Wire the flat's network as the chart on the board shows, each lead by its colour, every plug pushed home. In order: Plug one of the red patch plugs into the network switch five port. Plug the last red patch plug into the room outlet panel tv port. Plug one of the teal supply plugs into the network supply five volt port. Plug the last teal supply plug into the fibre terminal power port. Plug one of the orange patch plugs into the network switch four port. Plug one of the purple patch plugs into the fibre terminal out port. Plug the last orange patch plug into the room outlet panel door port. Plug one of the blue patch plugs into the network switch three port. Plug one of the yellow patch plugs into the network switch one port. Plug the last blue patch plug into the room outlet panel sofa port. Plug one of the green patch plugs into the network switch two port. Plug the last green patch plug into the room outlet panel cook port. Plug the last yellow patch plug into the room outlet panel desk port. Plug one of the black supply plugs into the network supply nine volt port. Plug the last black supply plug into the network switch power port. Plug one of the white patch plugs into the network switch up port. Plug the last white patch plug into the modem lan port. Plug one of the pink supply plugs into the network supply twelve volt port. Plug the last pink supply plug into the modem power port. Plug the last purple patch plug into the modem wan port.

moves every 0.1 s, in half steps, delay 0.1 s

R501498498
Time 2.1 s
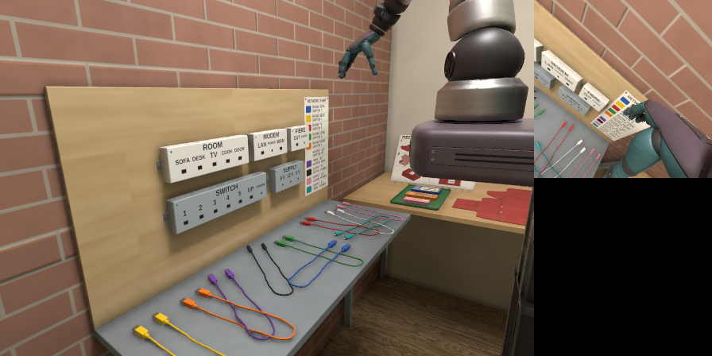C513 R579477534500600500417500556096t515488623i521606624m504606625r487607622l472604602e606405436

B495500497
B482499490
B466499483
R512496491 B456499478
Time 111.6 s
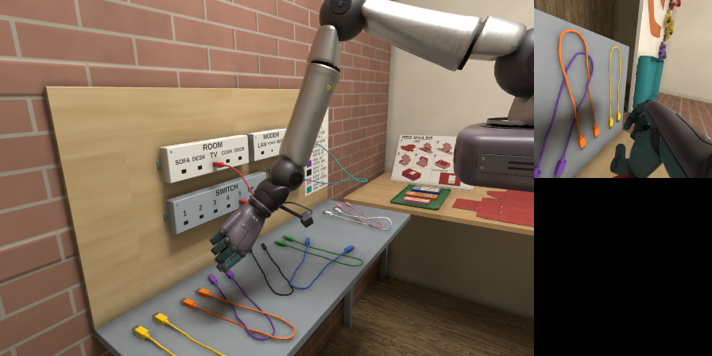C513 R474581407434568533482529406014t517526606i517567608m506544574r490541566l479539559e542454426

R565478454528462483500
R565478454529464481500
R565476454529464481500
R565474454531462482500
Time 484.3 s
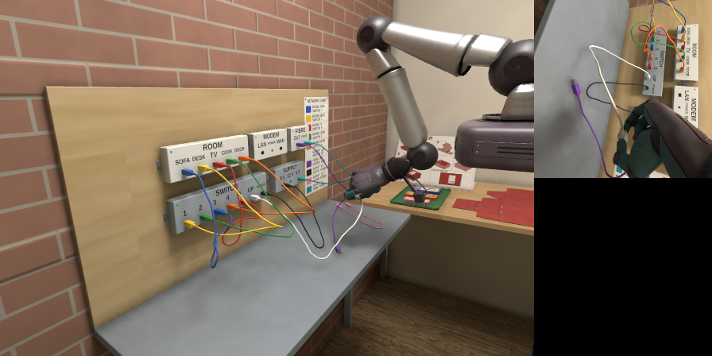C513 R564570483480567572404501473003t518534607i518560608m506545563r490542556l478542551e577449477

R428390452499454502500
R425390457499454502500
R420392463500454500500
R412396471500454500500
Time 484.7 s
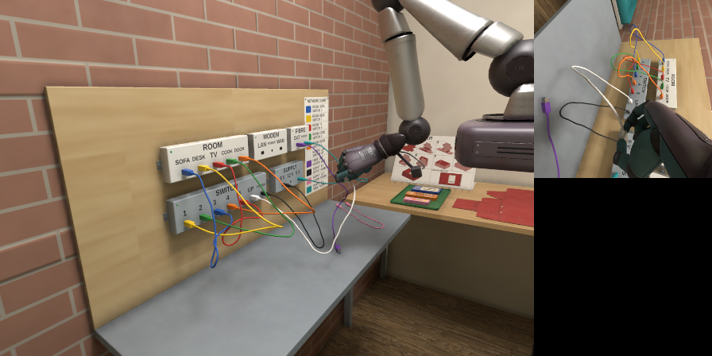C513 R551553476463567564413500450003t518534607i518560608m506545563r490542556l478542551e586427464

R398406486502458501500
R388420501505464504500
R381442520508472506500
R381462534509480509500
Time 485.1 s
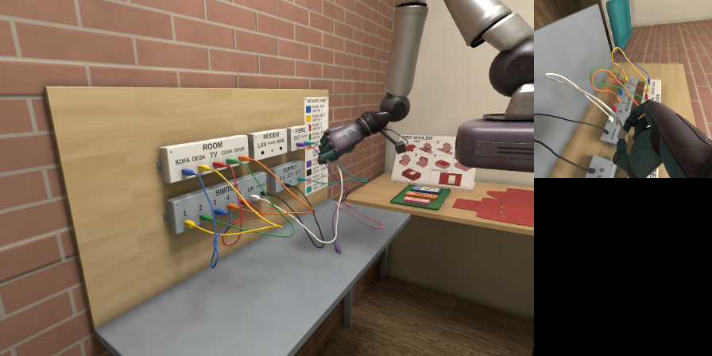C513 R535539473449566555427500432003t518534607i518560608m506545563r490542556l478542551e594416456

R388482544508486511500
R397496548506488510500
R408502549505492507500
R419506548
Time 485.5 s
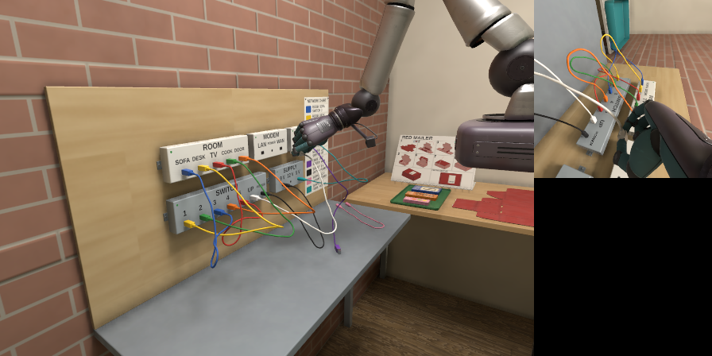C513 R516536480441561554433500426003t518534607i518560608m506545563r490542556l478542551e590421459

R430508544
R441508540
R449508536
R458506531
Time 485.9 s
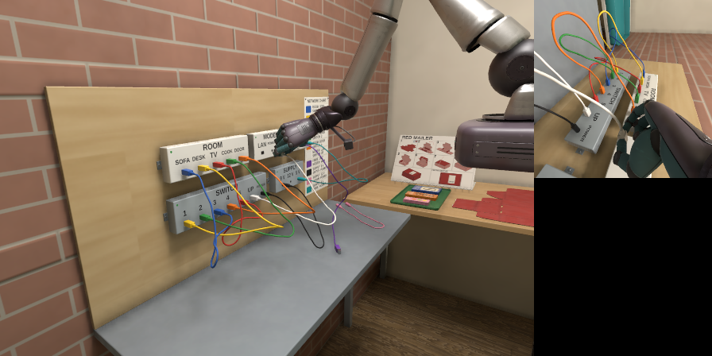C513 R505538486440560554433500425003t518534607i518560608m506545563r490542556l478542551e586425462

R473504520
R486502511
hold
hold
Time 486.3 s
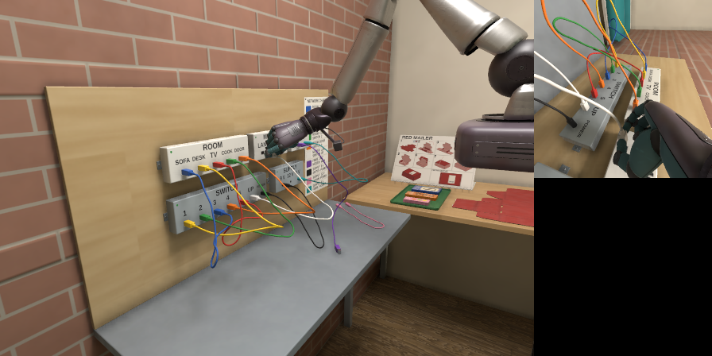C513 R500539490440560554433500425003t518534607i518560608m506545563r490542556l478542551e585427464

hold
hold
hold
hold
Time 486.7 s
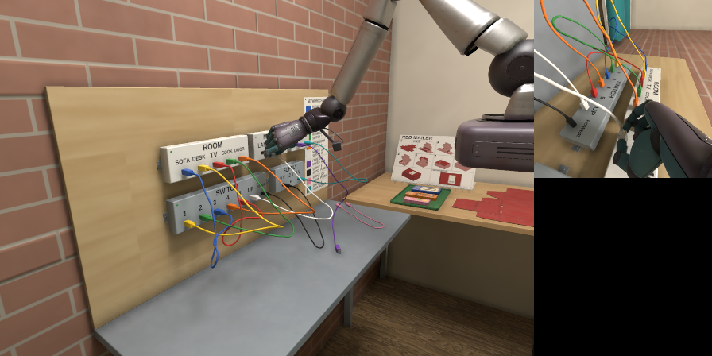C513 R500539490440559554433500425003t518534607i518560608m506545563r490542556l478542551e584428464

hold
hold
hold
hold
